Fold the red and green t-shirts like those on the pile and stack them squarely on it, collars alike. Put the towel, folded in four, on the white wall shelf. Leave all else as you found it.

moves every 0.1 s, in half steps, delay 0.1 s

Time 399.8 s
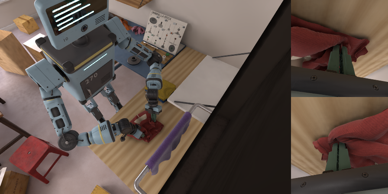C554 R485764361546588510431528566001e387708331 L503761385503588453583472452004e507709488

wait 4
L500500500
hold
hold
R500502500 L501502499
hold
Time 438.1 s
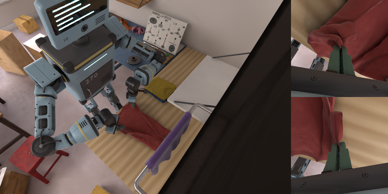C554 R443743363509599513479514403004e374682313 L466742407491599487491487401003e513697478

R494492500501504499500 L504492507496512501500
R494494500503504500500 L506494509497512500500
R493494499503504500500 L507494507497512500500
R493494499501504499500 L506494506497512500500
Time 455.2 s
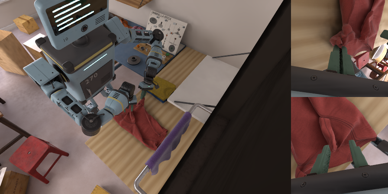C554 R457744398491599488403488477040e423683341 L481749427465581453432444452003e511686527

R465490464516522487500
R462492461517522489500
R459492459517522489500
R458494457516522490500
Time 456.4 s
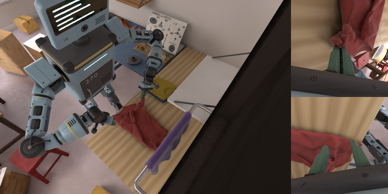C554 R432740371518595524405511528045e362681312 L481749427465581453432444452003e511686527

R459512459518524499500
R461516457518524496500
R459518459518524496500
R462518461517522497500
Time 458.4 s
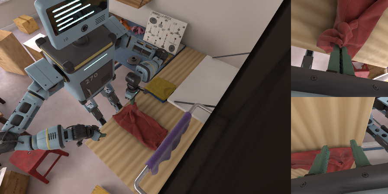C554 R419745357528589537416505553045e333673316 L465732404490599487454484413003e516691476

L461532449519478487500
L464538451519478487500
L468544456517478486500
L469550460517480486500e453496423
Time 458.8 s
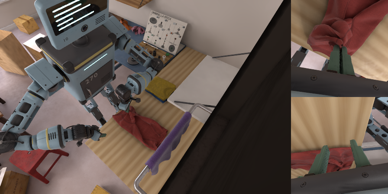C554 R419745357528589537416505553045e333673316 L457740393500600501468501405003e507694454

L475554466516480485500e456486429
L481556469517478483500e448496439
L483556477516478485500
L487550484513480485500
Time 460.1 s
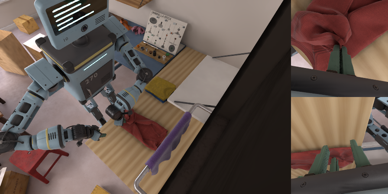C554 R419745357528589537416505553045e333673316 L451757384515597521493522403003e489695434

L497514494
hold
hold
hold
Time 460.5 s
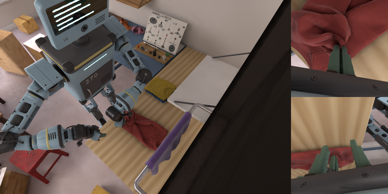C554 R419745357528589537416505553045e333673316 L451759383515597521493522403003e488696433

hold
L500500500500500500510
L500500500501500499509
hold
L500500500500500500500
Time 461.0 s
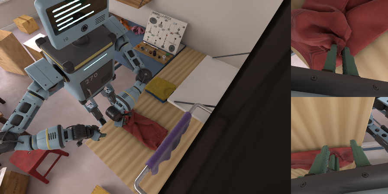C554 R419745357528589537416505553045e333673316 L451759383516597521493522403012e488696433

L500500500500500500510
hold
hold
hold
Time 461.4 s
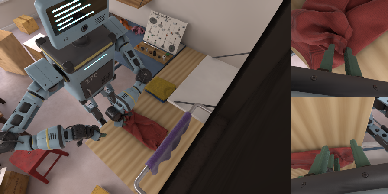C554 R419745357528589537416505553045e333673316 L451759383516596521493522403022e487696433

L500496500500500500504
L499488499
L497478494499500501504
L494470491e506472486
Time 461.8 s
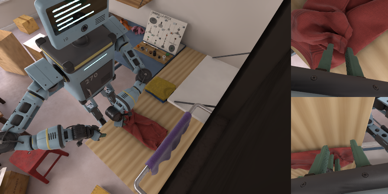C554 R419745357528589537416505553045e333673316 L450758383516596521493522403026e488696433

L496472493e506466483
hold
hold
hold
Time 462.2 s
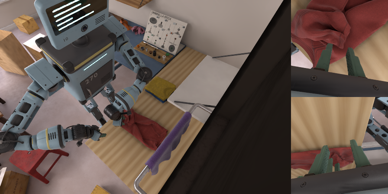C554 R419745357528589537416505553045e333673316 L450753381516597521493522403030e489691430

hold
R497500503501502501505 L501482510494492503510
R497498506503504503500 L504466518487484507500
R496498507 L507462524483480508500
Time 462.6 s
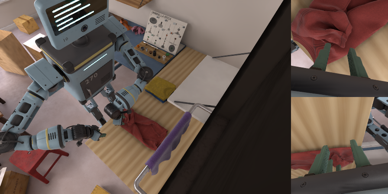C554 R419745358528588537416504554050e333673316 L450751383513597518496519402040e490691431

R497498508501504501500 L504468524483480508500
R497500508501504501500 L503474525484480507500
R497500508501504501500 L503480525486480508510
R497500511 L504490527487480510500
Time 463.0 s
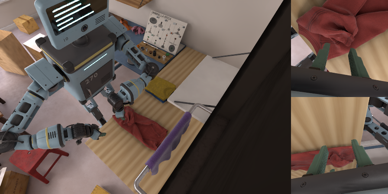C554 R418744359528588538417502556050e332673316 L451745387506599508509508401040e499690440

R497500514500502503503 L504496530490478510500
R501500518499502504500 L502498531491476508500
R504500521497502503500 L502496531491476508500
R507500524 L504498533493478510500
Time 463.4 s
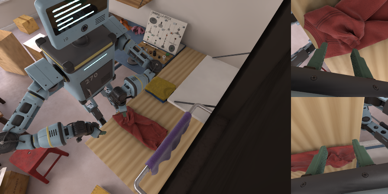C554 R418744363527589537419500558053e333674316 L451743394498600499527500404050e505693450

R508500528499502501500 L505498534493478510500
R510502533497502503500e530512493 L502498534490478510500
R511502534 L501498535490478510500
R514500534497502503500 L502500534491478508500
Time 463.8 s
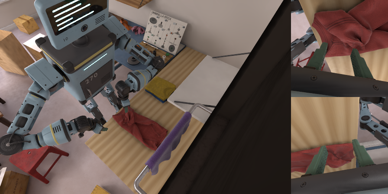C554 R420744369526590535419500559053e338677315 L452742402491599491543496410050e509696461

R512502536 L502500531493476510500
R511500537499500501500 L501500530493476510500
R512502538497500503500 L500500528491478508503
R515504541496502501500 L498504527491478508500
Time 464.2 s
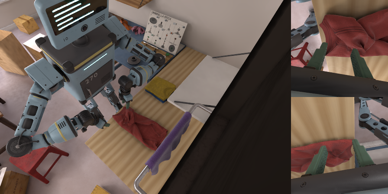C554 R422745377525591534420500559053e345682314 L452742409487598484559494419050e511699473

R516508543494502500500 L500510525491476508500
R516514545492502500500 L498520524494476508500
R518520550492502500500 L497528523494476508500
R519524554493502501500 L498534521493476507500
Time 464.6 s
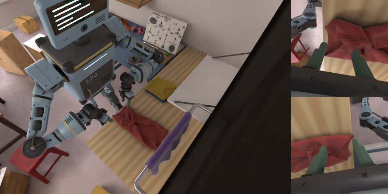C554 R426747387524593529420502560053e356690316 L452745414484596476573494431053e511703485

R519524551493502501500e566546525 L498534518493478507500
R512514533 L498522513496486504500
hold
R500500500
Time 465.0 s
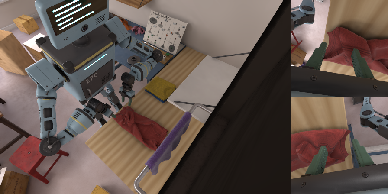C554 R429751396524594525421504561053e368699320 L452751417484594469581495442053e508707495

hold
R500504503500500500504 L500504500500500500504
R496520513496500501500 L503522500503500497500
R493536521493500504500 L504540501504500493500
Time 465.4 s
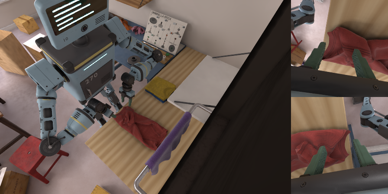C554 R429752396524594524421504561057e369699320 L452752417484594470581495442057e508707495

R493544515491500506500 L503546500506500492500
R497542506493500504500 L503542500506500494500
R499526499 L500526500
R500508500499500501500 L499508501501500499500
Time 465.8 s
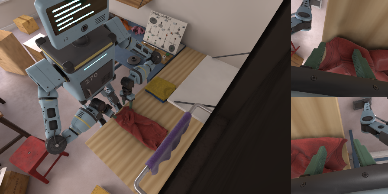C554 R427761399521596519421505561057e372705325 L452761417489596474581494442057e505710494

hold
hold
hold
L501500499
R500504500 L501504499
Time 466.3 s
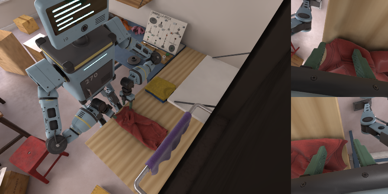C554 R427761399521596519421505561057e372706325 L452761417489596474581493442057e505711493

R500510500 L500508500
R500512500 L499510501
R500512500 L500510500
R501512499 L500510500
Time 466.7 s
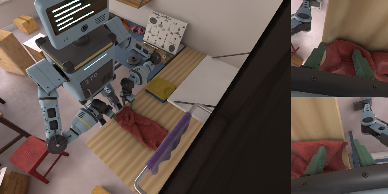C554 R427763399521596519421505561057e371706325 L452763417489596474581493442057e505711494

R501512499 L500510500
R500510500 L500510500
R499510501 L500510500
R500512500 L499510501
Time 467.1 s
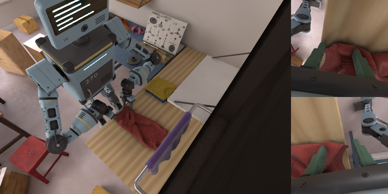C554 R428765399521596519421505561057e371707326 L452765417489596474581493442057e504711494

R500512500 L499510501
R500500500 L500500500
hold
hold
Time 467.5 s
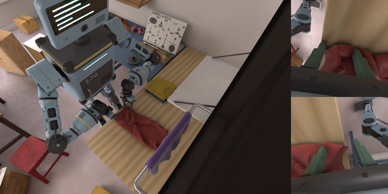C554 R428766399521596519421505561057e371707326 L452765417489596474581494442057e504712494

R500500500
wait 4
R500502500 L500502500
R500504500 L500504500
hold
R500504500500500500493 L500506500500500500490
R501504499 L503506497500500500490
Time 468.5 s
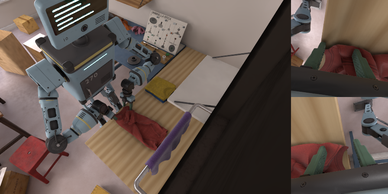C554 R428766399521596519421505561057e371707326 L452765417489596474581493442057e504712494

R503502497499500499492 L507504496500500500490
R506502494 L513504490499500499493
R506504494500502500490 L511504492499498499490
R509504494499502499490 L510504493
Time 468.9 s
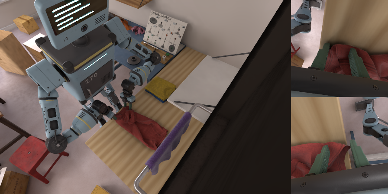C554 R428766398522596518421507561043e371707326 L453766417488596474581494441041e504711494

R507504496499502499493 L509504494497498497490
R507504493 L511504492499500496490
R506504494499500499492 L509504494499500496495
R507504493496502496500 L510504493496498496500
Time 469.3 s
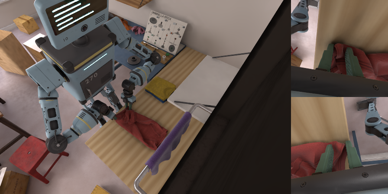C554 R430766397523596517422508562027e371707326 L454766416490596473581492442025e504711494

R507504496496502496494 L510504493496498496490
R509504494496502496500 L510504493497498494500
R506502494497500497493 L509502494497498494492
R504504496499500499500 L507504496
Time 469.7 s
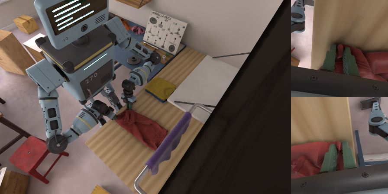C554 R431766396527595514423512562014e371708326 L456766415493595471581488443016e504711494

L503504500500498500497
L503504500
hold
hold
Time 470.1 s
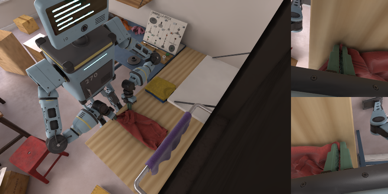C554 R432766396528595513423513562006e371707326 L456766414494595470582487444004e504712494

R500504500500500500500
L500506500500500500490
hold
hold
L501504501
hold
L500506500
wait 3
R501506499
L501504501
R499504499
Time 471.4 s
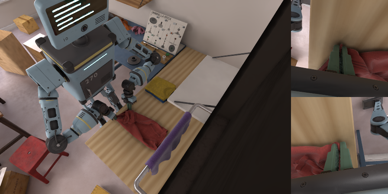C554 R432766396528595514423514562006e371707326 L456765414494595469582486444003e504712494

L500506500
hold
hold
R500506500
hold
L500504500
hold
R500504500
L500506500
hold
hold
L501504501
hold
L500506500
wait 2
